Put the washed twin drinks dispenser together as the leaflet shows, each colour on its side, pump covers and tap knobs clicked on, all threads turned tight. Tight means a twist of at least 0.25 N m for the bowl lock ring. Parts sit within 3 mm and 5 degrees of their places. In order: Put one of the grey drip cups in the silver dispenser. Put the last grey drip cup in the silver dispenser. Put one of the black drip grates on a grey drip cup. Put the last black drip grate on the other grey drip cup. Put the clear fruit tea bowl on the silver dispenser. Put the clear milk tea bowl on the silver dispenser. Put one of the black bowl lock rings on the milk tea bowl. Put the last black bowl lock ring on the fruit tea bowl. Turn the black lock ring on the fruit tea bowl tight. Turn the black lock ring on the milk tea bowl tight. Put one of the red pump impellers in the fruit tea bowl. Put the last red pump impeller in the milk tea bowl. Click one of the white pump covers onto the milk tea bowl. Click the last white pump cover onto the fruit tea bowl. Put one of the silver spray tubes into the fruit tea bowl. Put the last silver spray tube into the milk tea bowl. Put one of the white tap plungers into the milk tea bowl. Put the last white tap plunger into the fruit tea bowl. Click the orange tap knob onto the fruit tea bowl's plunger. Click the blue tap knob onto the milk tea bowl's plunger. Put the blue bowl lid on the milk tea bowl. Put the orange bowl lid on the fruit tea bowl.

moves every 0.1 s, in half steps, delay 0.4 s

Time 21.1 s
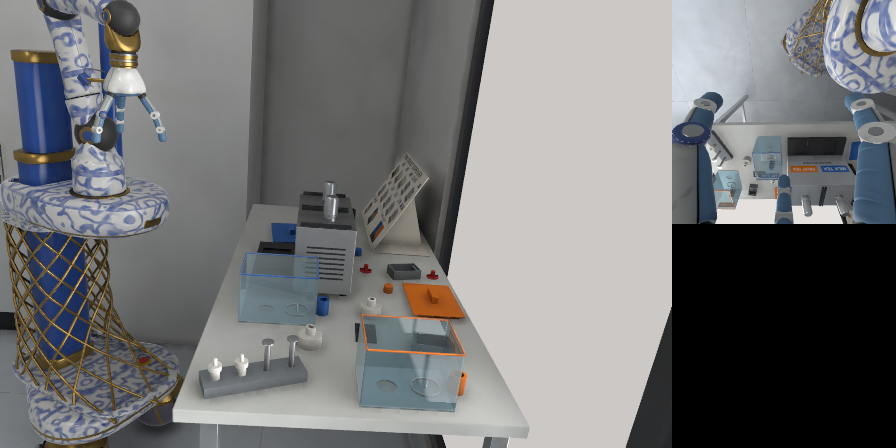C519 R384558557500600500548500588142t500418647i571541647m429541647e323489612

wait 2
R500502500e500492500
Re503482500
Re503474500
Re504468499
Re507462499
Re508460500
R499500501e508460500
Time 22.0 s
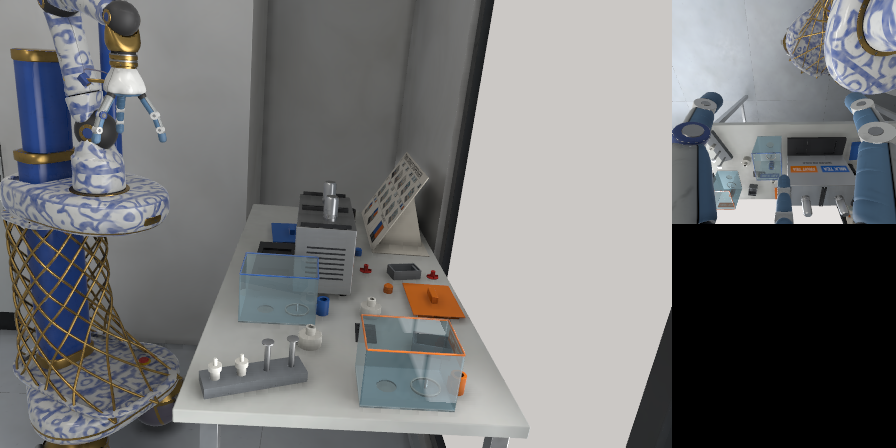C519 R384558557500600500548500588142t500418647i571541647m429541647e324486612

Re510460499
Re510462499
Re510468499
R500498500e507474499
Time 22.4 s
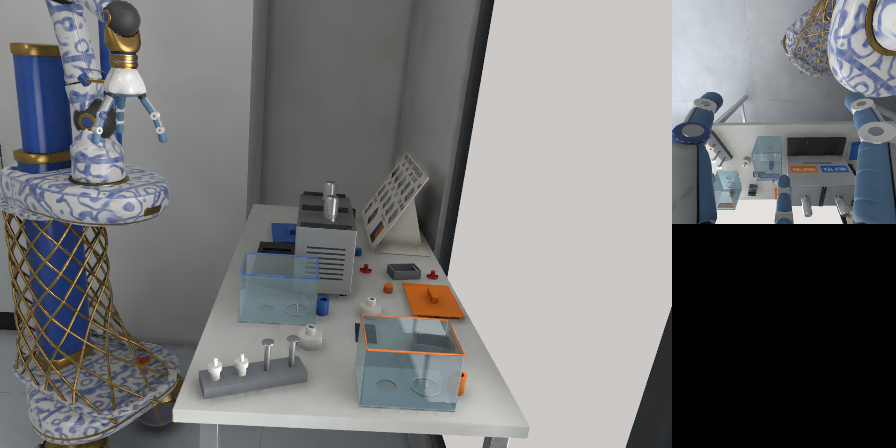C519 R384558557500600500548500588142t500418647i571541647m429541647e326477612

Re504482499
hold
R500498500
hold
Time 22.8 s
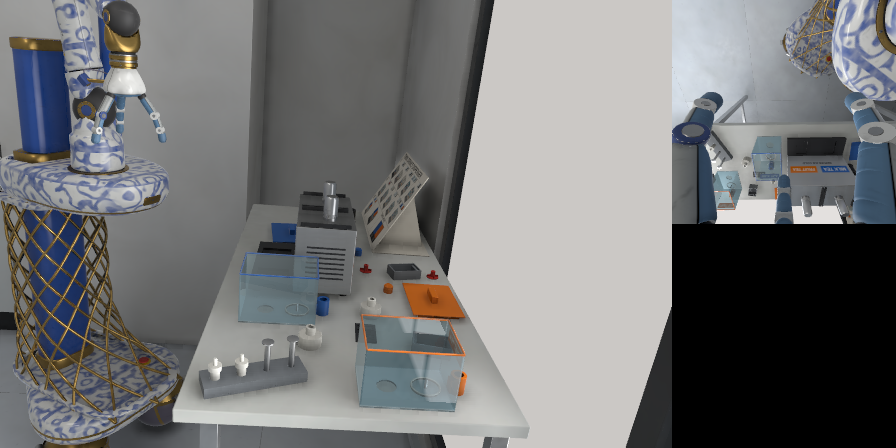C519 R384558557500600500548500588142t500418647i571541647m429541647e328470611

hold
hold
hold
R500498500
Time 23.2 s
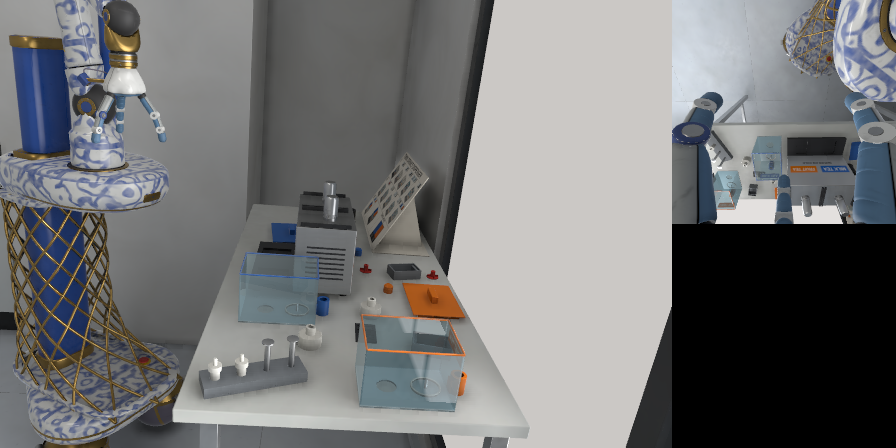C519 R384558557500600500548500588142t500418647i571541647m429541647e328469611

R500496500e504498510
R500494500499500499500e510496516
R500494500e511496520
R500494500497500500500e514496520
Re517498520
Re521498519
R499502499e521498516
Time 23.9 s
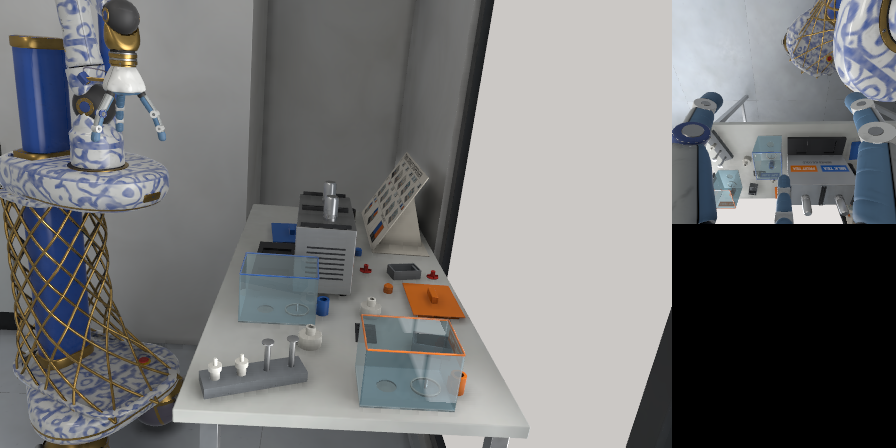C519 R384557557501600499548500588142t500418647i571541647m429541647e330469614

R500504500e522498512
R500504500503500500500e521498507
R501504499e518500505
R501506499e514500503
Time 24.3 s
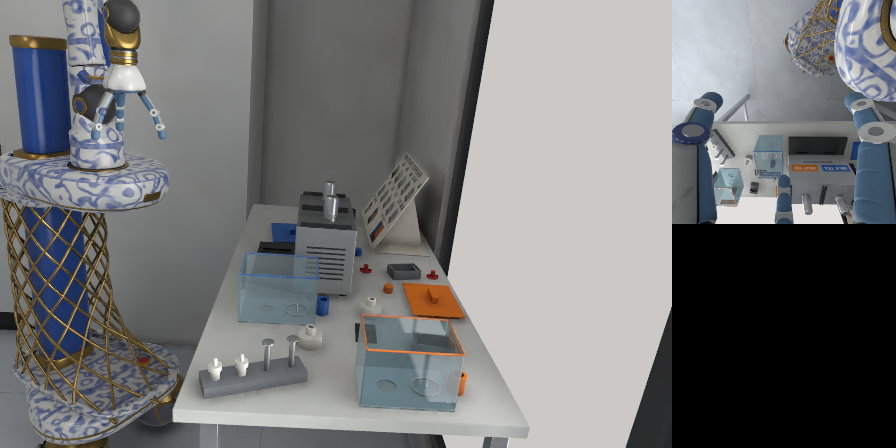C519 R384557557501600498548502588142t500418647i571541647m429541647e334468618

Re510500502
R500502500501500501500
hold
hold
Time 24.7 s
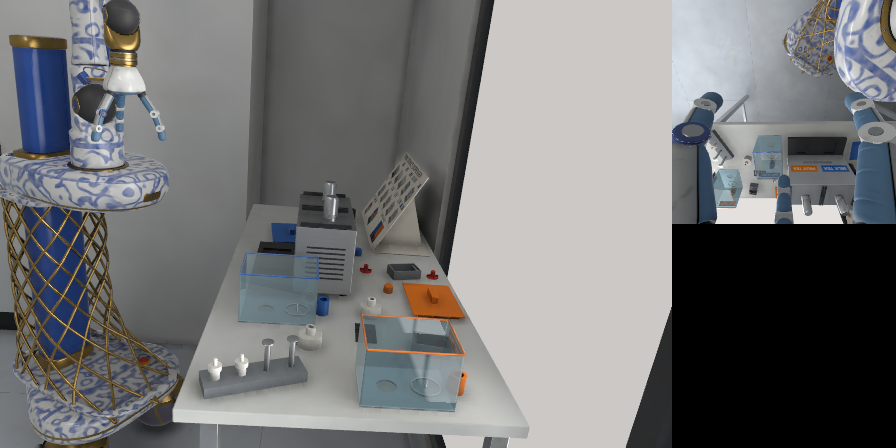C519 R384558557500600499548501588142t500418647i571541647m429541647e338468619

hold
hold
B503498500
B508496500
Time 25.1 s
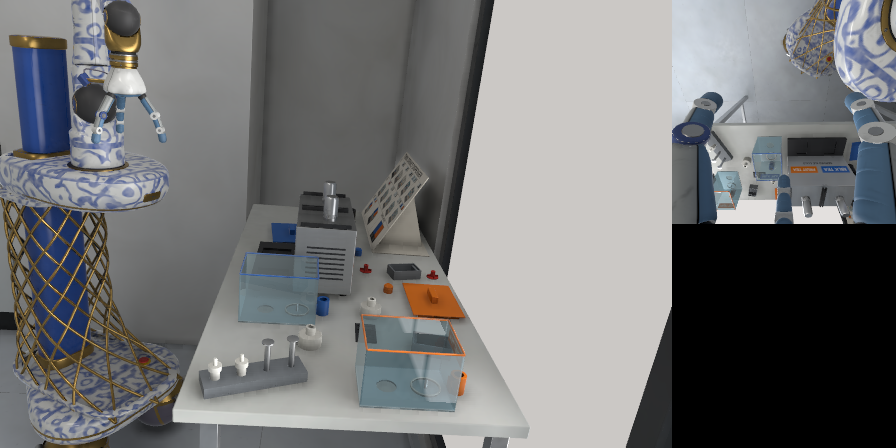C519 R384558557500600500548501588142t500418647i571541647m429541647e339468619

B514493500
B518491500
B523488500
B528486500
B532484501
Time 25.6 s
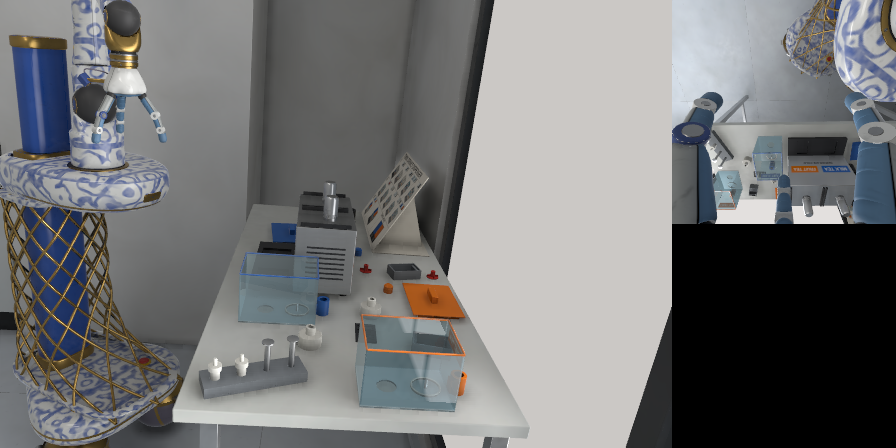C519 R385558555500600499548501588142t500418647i571541647m429541647e341468616

B536482501
B540480500
B542479500
B545477501
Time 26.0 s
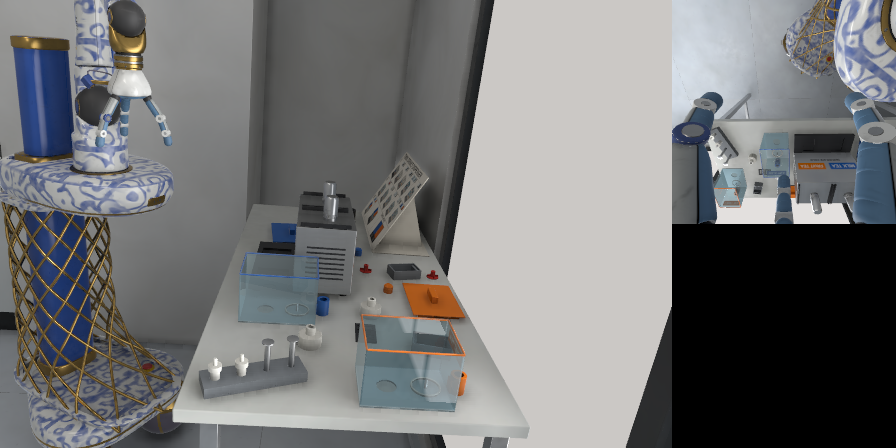C519 R392558545500600499548501588142t500418647i571541647m429541647e348468605

B547476501
B547476500
B549475500
B549475500
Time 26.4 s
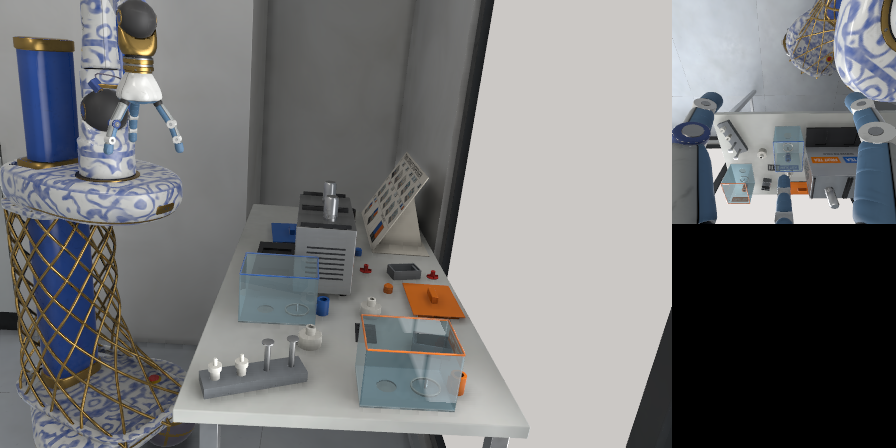C519 R403558529500600499548501588142t500418647i571541647m429541647e360468588

B549475501
B547476501
B545477500
B543478500
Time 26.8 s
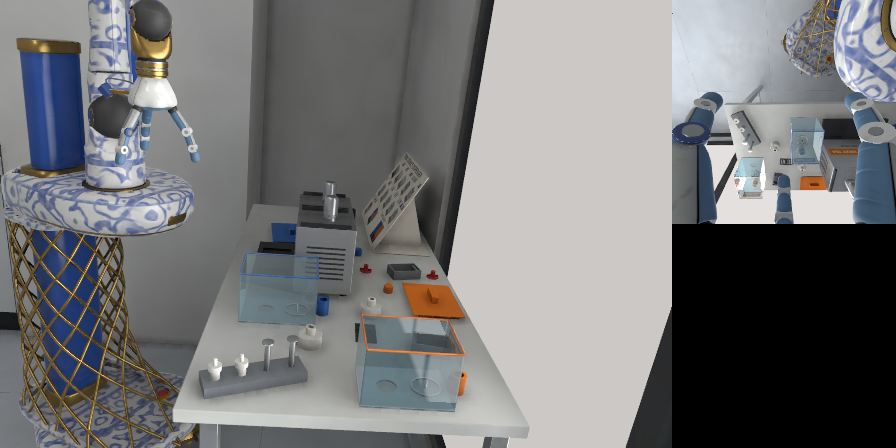C519 R416558509500600499548501588142t500418647i571541647m429541647e373468568

B542479500
B538481501
B534483501
B530485500
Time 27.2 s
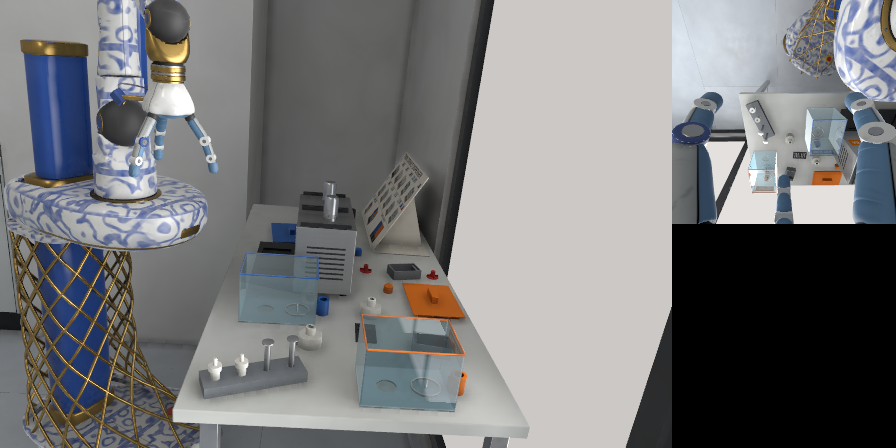C519 R429558490500600500548501588142t500418647i571541647m429541647e385468550

B526487500
B521489500
B516492500
B510495500
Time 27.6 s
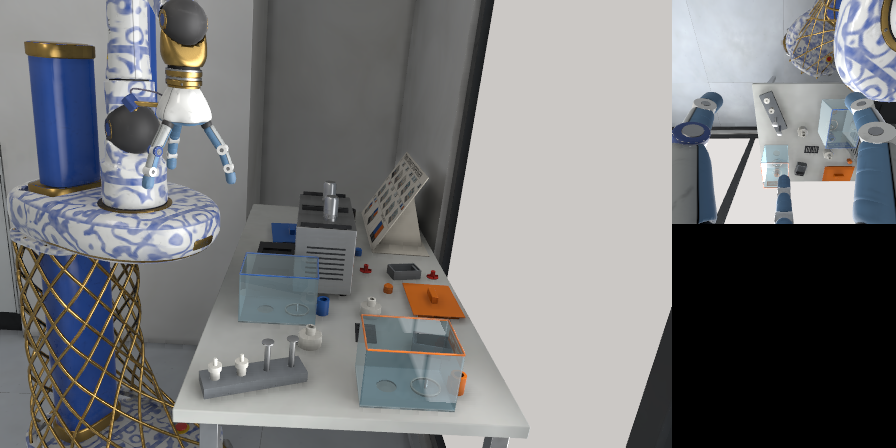C519 R440558476500600500548501588142t500418647i571541647m429541647e395468535

B505497500
hold
hold
hold
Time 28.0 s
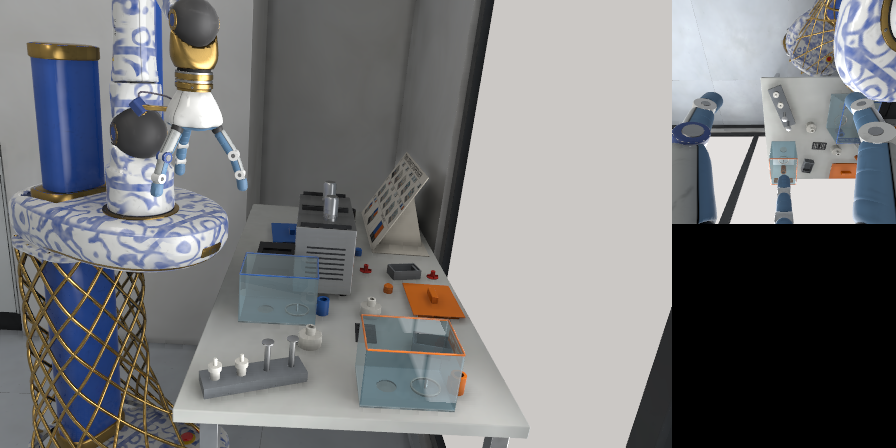C519 R445558468500600500548500588142t500418647i571541647m429541647e400468529

hold
hold
R506504500500502500500t500506500i495497500m505497500
R516510502500504500500t500512500i490494500m510494500
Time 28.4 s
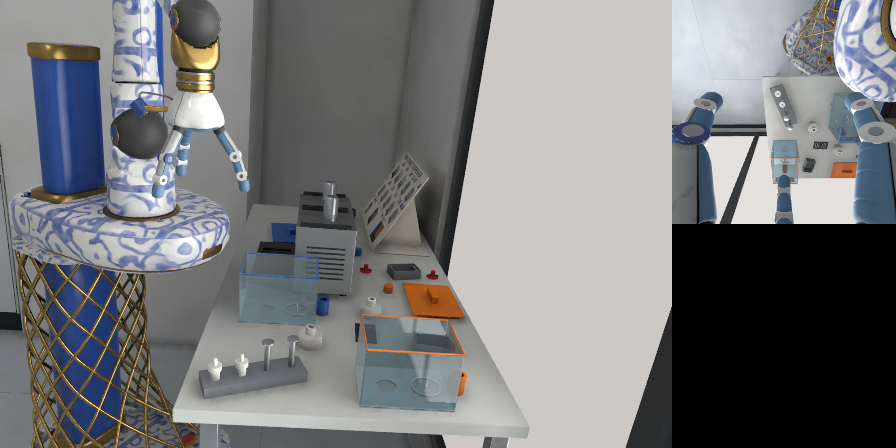C519 R445558467500600500548501588142t500418647i571541647m429541647e400468528

R538524505500508500500t500511500i490494500m510494500
R561538508500514500500t500509499i491495499m509495499
R582550513501520499500t500506500i491495500m509495500
R594556520501524499500t500505500i490495500m510495500
R598560530501528499500t500506500i490494500m510494500
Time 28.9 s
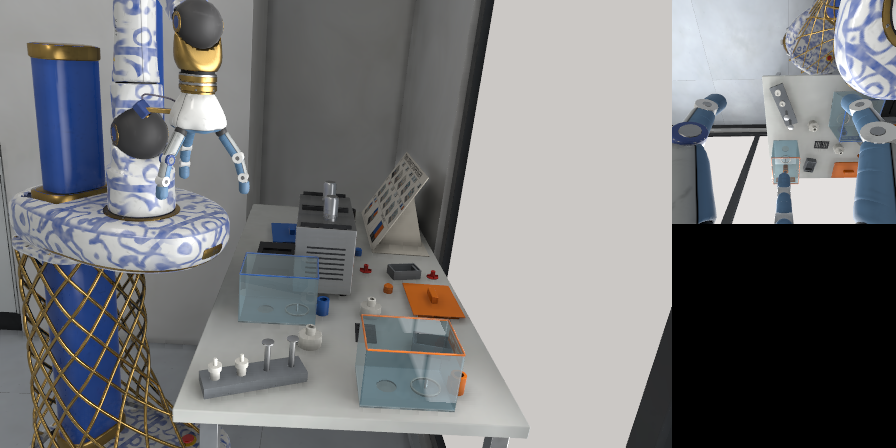C519 R448560467500600499550501587130t500427647i563536647m437536647e402468526

R600560537501530496500t500507500i490494500m510494500
R603560540501530496500t500508500i491494500m509494500
R601560541501530496500t500508500i496498500m504498500
R600560543501530496500t500508500i496498500m504498500
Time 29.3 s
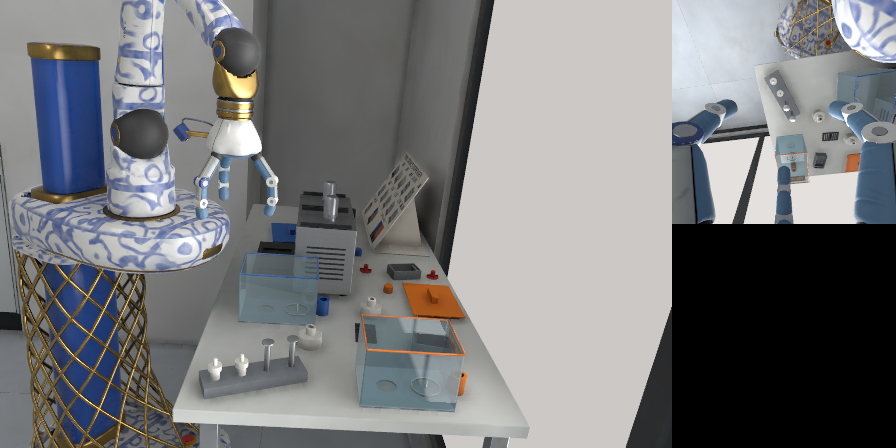C519 R466571471499600501563500578107t500436647i552530647m448530647e414470515

R598560544502530493500t500508500
R601560544502530493500t500501500i493496499m507496499
R598558541502530493500t500515498i477487494m523487494
R600560543502530493500t500501500i499499500m501499500
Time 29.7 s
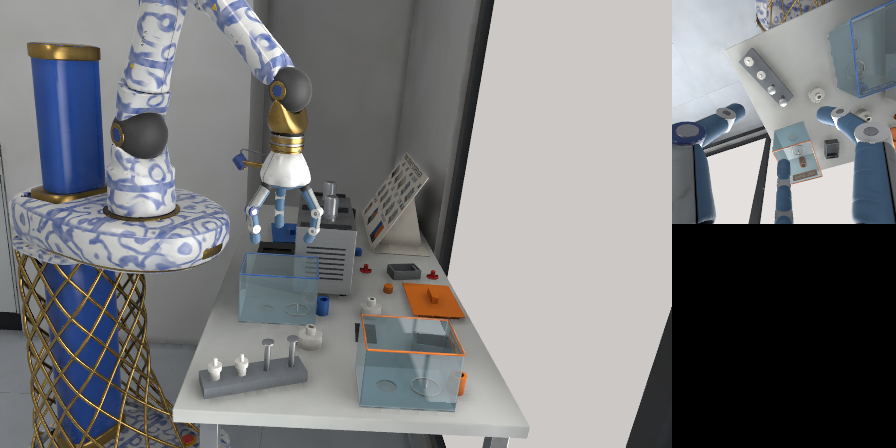C519 R488584480501600502579498562086t500446647i543525647m457525647e430475508

R600560543502530493500t500501500i507504501m493504501
R601560541500532494500
R601560541500532494500t500499500
R598558541499530493500
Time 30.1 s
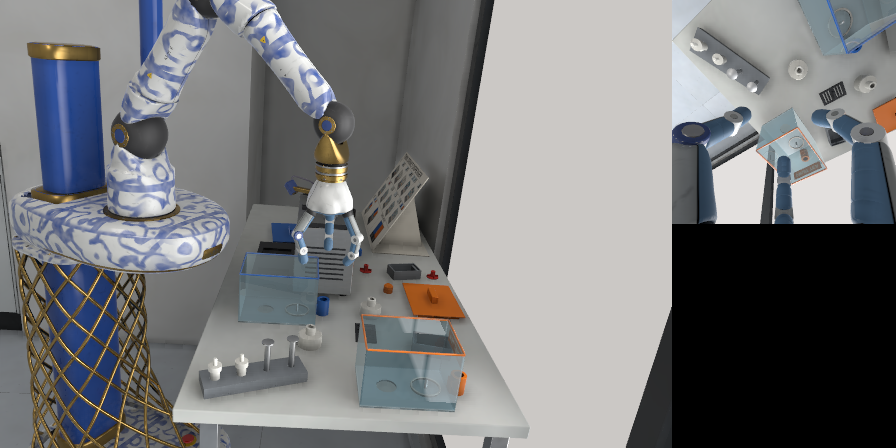C519 R510597490505600503590494543058t500457646i529517644m471517644e448485506

R601560541499530493500
R600562537500532494500
R596560530500530494500
R587556521499528496500
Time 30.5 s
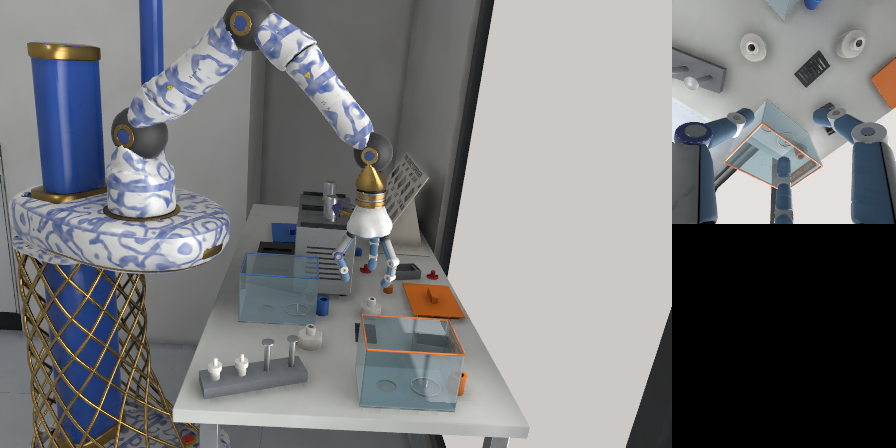C519 R531611499508600502598492520076t500454647i540523646m460523646e466500511

R576552513499526496500
R559542504499522496500
R540528498499516496500
R523514498499508496500
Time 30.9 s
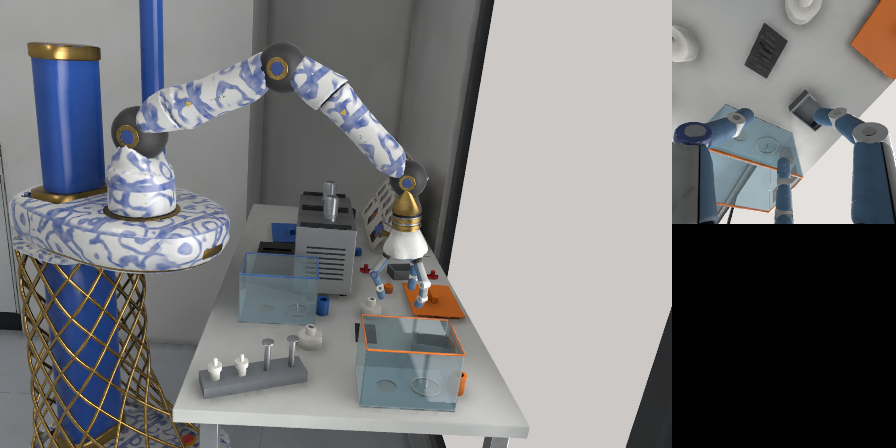C519 R552624507510599500599490498077t500453646i540523646m460523646e479521517

R511506497
hold
R501500499500502500500
hold
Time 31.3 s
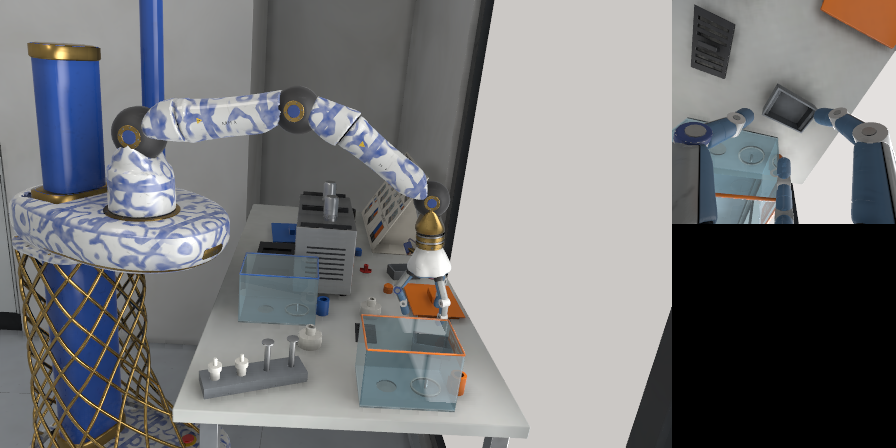C519 R563632508511599498598488483077t500453646i540523646m460523646e484535519

hold
hold
R500510500
R501524501
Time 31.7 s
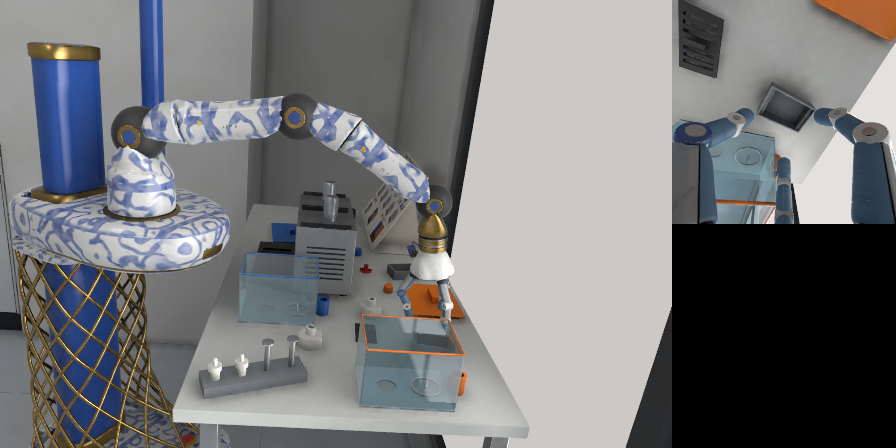C519 R564632508512599498598488482077t500453646i540523646m460523646e484536519

R503546503
R503562503500502500500
R500562503
R500550503
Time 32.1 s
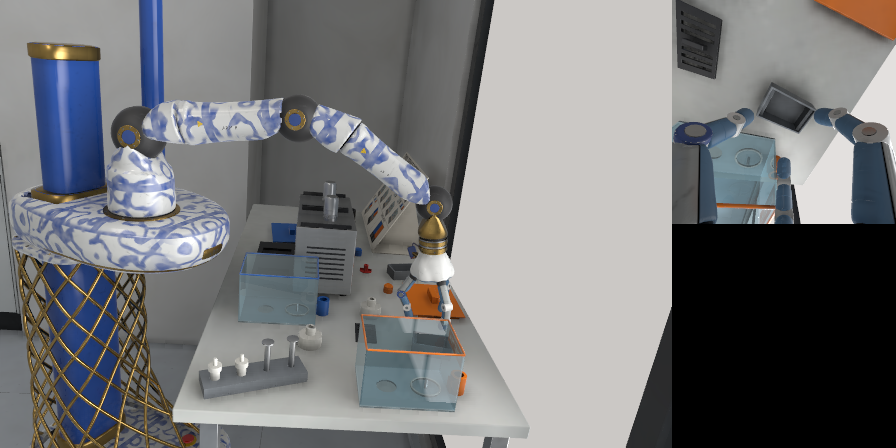C519 R564635508512599498598488482077t500453646i540523646m460523646e484538519

R500532500
R501518499
R500508500
hold
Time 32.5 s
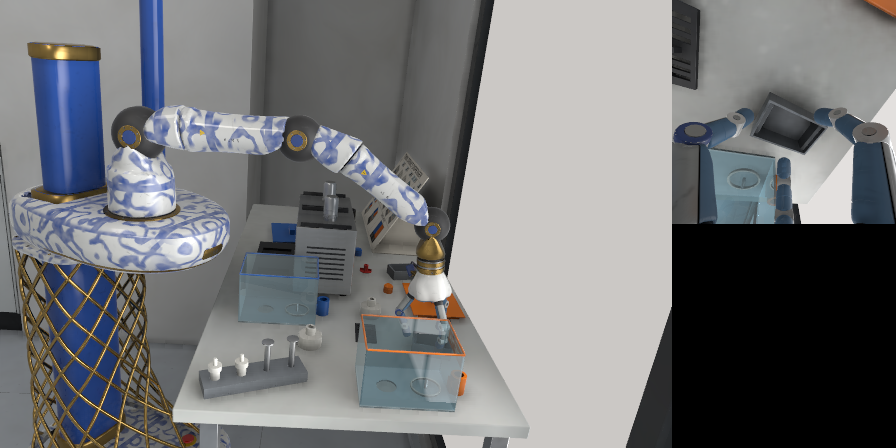C519 R565647508511599498597488481077t500453646i540523646m460523646e485549519

hold
hold
Rt500506500i495497500m505497500
Rt500511500i490494500m510494500
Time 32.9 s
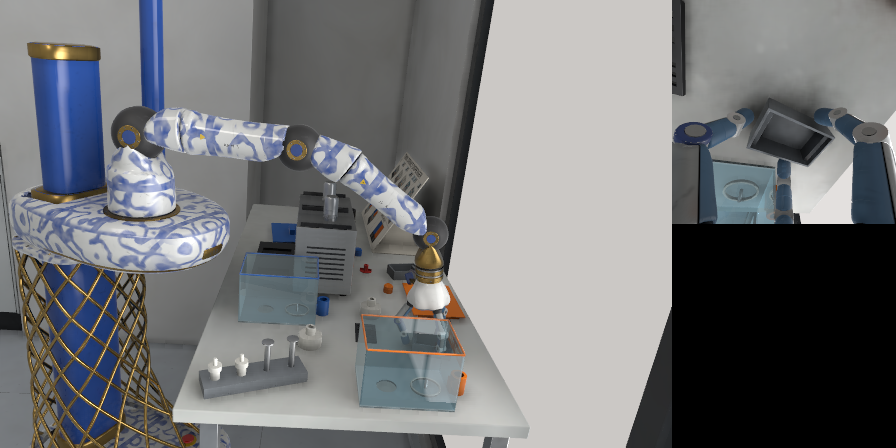C519 R565650508512599498597488481077t500453646i540523646m460523646e485551519

Rt500503500i496498500m504498500
Rt500507498i491495498m510495498
Rt500511497i485492496m515492496
Rt500513497i483490495m517490495
hold
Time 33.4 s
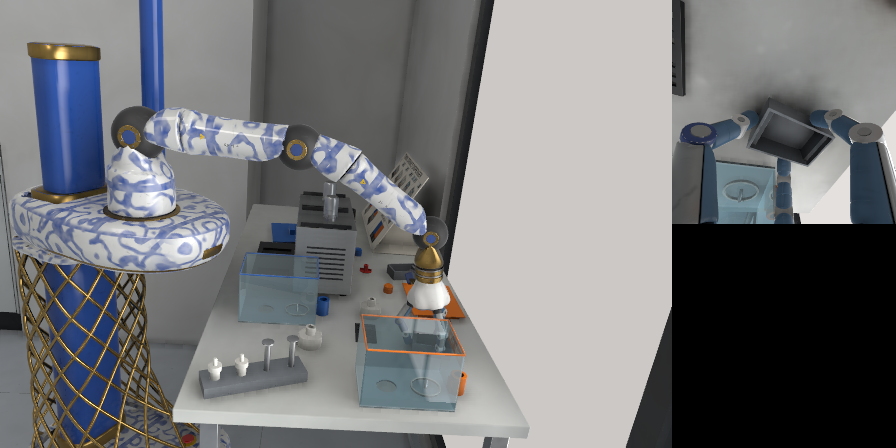C519 R565650508512599498597488481065t500460647i535520647m465520647e485551519

hold
R500496500i484492495m516492495
R499492499
R496482501
R491470506
R477452514
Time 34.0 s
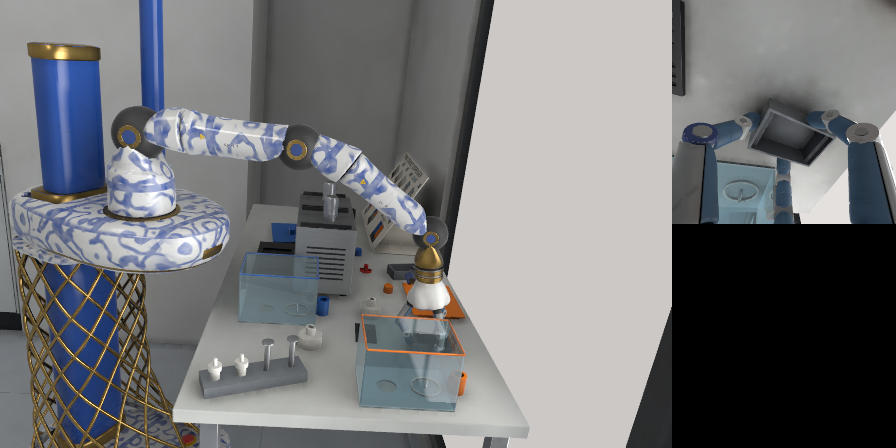C519 R565650508512599498597488481060t500462646i533518646m467519646e485551519

R459438520500498500500
R439428531500496500500
R424426543500496500500
R414430549500496503500
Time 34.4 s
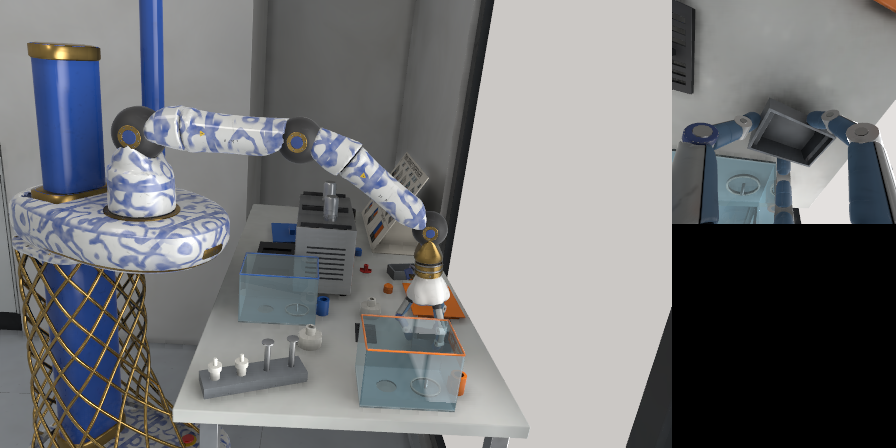C519 R563645509512599498597488481060t500462646i533519646m467519646e485541520

R407434554500496503500
R403438555500496503500
R403440555500496503500
R404440556500496503500
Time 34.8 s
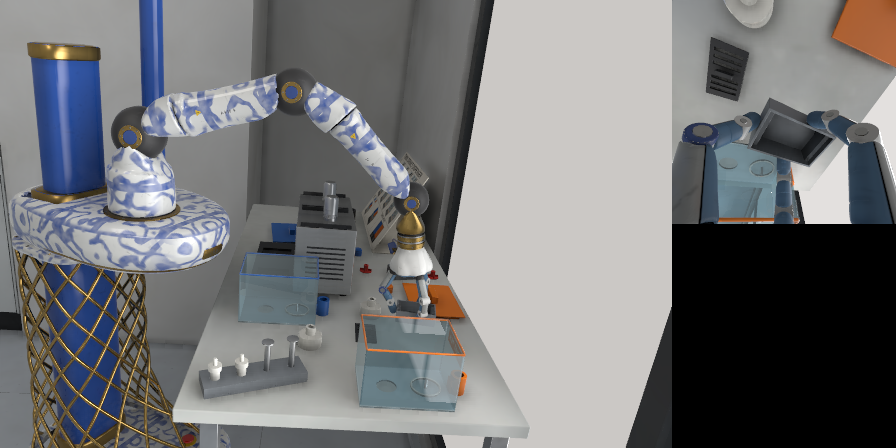C519 R550630517513599498598486484060t500462646i533519646m467519646e477515525

R404442556500496503500
R404444556
R404444556500496503500i483493495
R403444558
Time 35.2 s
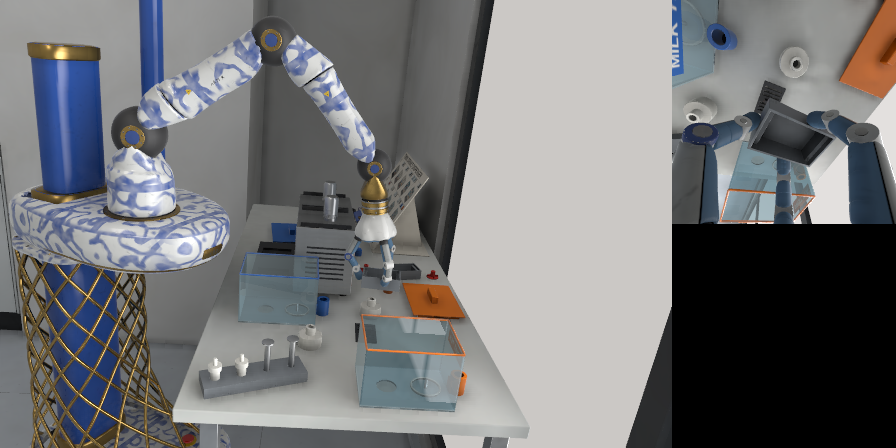C519 R529617529513599498598486487060t500462646i533519646m467519646e462494532

R401446562500496503500
R401450565501496504500
R403456566501496504500
R403464572500494503500
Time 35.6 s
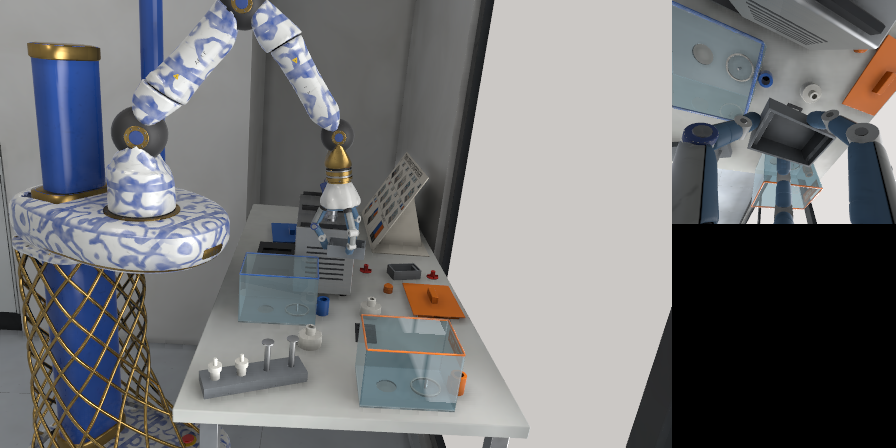C519 R508605541513599498599486490060t500462646i533519646m466519646e444480537

R404476576500492503500
R412494582501492501500
R419512586501492501500
R435532591500492503500m517493495
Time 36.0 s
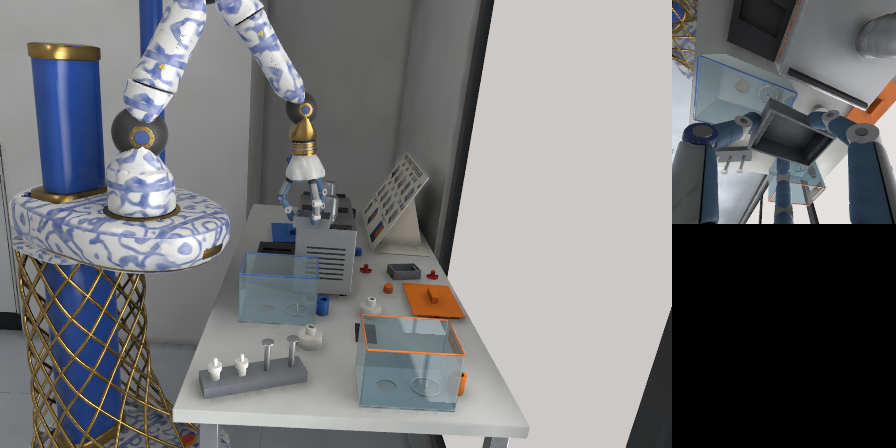C519 R486595555513599499599487493060t500462646i533519646m466519646e425472538

R450552592500494503500
R471570594
R483582594500498500500
R494586592
